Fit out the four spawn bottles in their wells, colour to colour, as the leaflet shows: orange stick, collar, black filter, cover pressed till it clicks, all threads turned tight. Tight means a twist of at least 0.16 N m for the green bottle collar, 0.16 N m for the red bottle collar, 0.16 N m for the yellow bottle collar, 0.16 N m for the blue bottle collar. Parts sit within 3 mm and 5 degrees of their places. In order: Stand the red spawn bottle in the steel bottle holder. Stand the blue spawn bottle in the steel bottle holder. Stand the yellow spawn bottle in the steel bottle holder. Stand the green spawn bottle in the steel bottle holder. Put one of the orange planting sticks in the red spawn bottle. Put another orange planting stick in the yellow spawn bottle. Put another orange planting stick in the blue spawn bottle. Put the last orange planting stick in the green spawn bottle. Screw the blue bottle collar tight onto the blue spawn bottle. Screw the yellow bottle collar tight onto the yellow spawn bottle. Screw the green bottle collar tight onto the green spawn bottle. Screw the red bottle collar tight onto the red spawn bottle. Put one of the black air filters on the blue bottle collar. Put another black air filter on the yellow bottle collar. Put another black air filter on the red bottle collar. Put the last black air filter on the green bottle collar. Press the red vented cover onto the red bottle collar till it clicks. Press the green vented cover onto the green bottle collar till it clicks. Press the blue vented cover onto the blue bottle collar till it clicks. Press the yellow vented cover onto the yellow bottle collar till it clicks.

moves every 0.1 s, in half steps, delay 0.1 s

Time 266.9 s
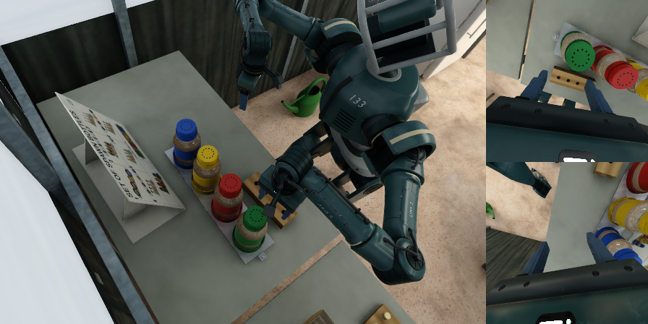C558 R523691425500600500462500407070e520652498 L542692333500600500425500566070e600661292

L549500544
L560500556
L566500560
L565500558
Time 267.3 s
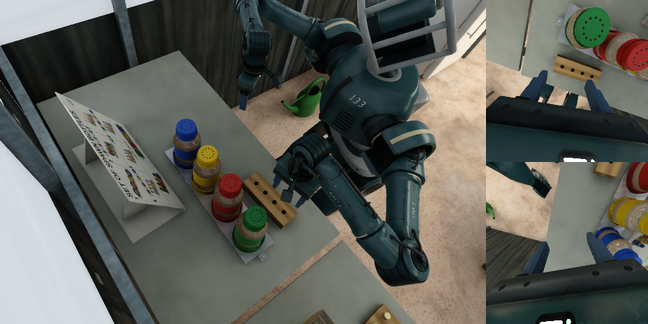C558 R523691425500600500462500407070e520652498 L553692344499600500425500566070e602660292

L555500549e500484502
L539500536e497488503
R500500500 L521500520e495496503
Le497498503
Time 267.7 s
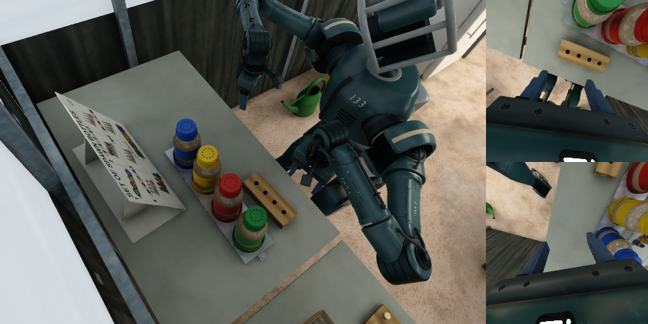C558 R523691425500600500462500407070e520651498 L564693353499600500425500566070e602658292

hold
L500500500
hold
hold
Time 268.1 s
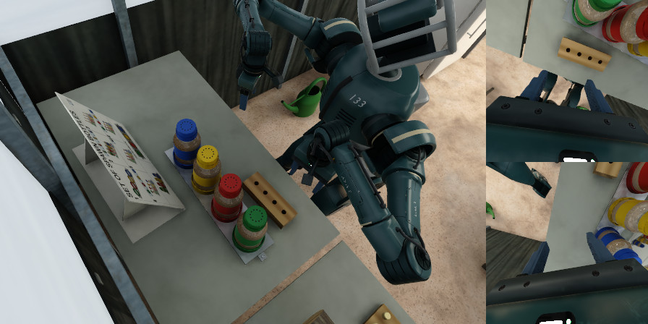C558 R523691425500600500462500407070e520651498 L564692354500600500425500566070e602658292

hold
hold
hold
hold
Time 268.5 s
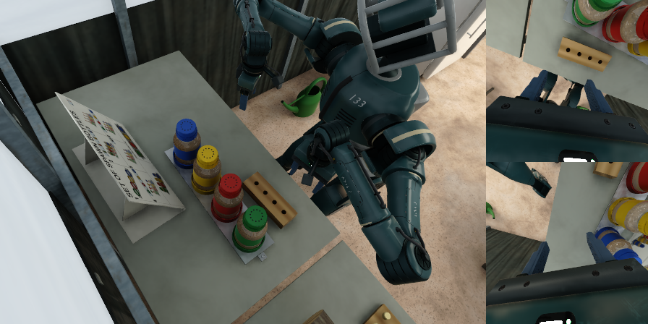C558 R523691425500600500462500407070e520651498 L564692354500600500425500566070e602658292

done
